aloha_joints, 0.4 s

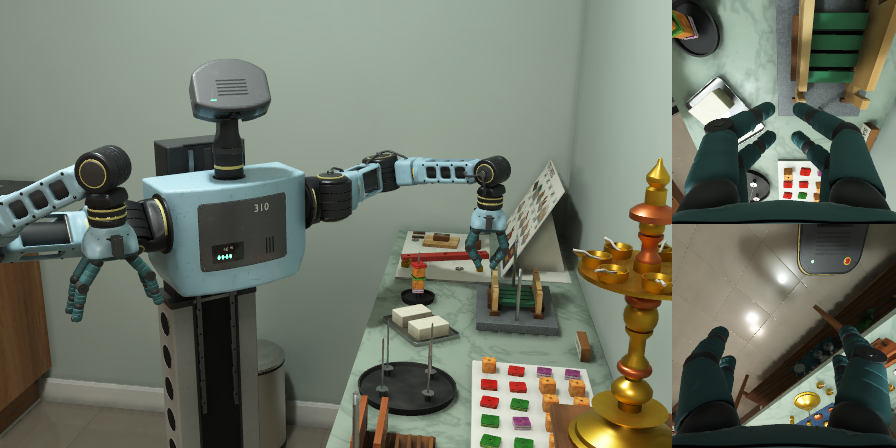R joints 131 84 -95 125 -64 116 137, 319 -327 295, 0 0 -100, 0 100 0, 112, tips 19 -66 131, 19 66 131, -19 66 131, -19 -66 131. L joints 92 127 -83 109 -88 99 30, 205 591 160, -1 0 -100, 68 74 -1, 17, tips 19 17 131, 19 -17 131, -19 -17 131, -19 17 131. Torso joints 649. Base. Camera 1492 -630 776, -81 50 -29, 53 85 0
[1.602, 2.210, -1.449, 1.900, -1.542, 1.729, 0.521, 0.16, 0.019, 0.017, 0.131, 0.019, -0.017, 0.131, -0.019, -0.017, 0.131, -0.019, 0.017, 0.131, 2.283, 1.461, -1.665, 2.178, -1.126, 2.019, 2.387, 1.00, 0.019, -0.066, 0.131, 0.019, 0.066, 0.131, -0.019, 0.066, 0.131, -0.019, -0.066, 0.131, 0.649, 0.000, 0.000, 0.000]

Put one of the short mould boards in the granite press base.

[1.606, 2.027, -1.417, 2.143, -1.451, 1.754, 0.957, 0.15, 0.019, 0.017, 0.131, 0.019, -0.016, 0.131, -0.019, -0.017, 0.131, -0.019, 0.016, 0.131, 2.285, 1.460, -1.664, 2.176, -1.124, 2.020, 2.387, 1.00, 0.019, -0.066, 0.131, 0.019, 0.066, 0.131, -0.019, 0.066, 0.131, -0.019, -0.066, 0.131, 0.648, 0.000, 0.000, 0.000]
